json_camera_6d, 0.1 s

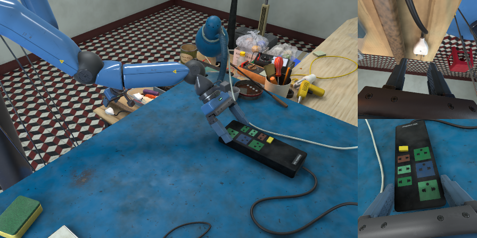R 178 34 995, 60 80 2, -62 48 -62, 92. L -318 -81 1478, -41 38 83, -72 42 -55, 43. Camera 928, 1 -78 -62
{"right": {"position": [0.178, 0.034, 0.995], "rotation": [0.510, -0.353, -0.785, -0.621, 0.480, -0.620], "gripper": 0.092}, "left": {"position": [-0.318, -0.081, 1.478], "rotation": [0.559, 0.823, -0.101, -0.723, 0.424, -0.545], "gripper": 0.043}}

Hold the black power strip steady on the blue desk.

{"right": {"position": [0.168, 0.030, 1.003], "rotation": [0.496, -0.342, -0.798, -0.648, 0.465, -0.602], "gripper": 0.082}, "left": {"position": [-0.318, -0.081, 1.479], "rotation": [0.559, 0.823, -0.101, -0.723, 0.424, -0.545], "gripper": 0.043}}
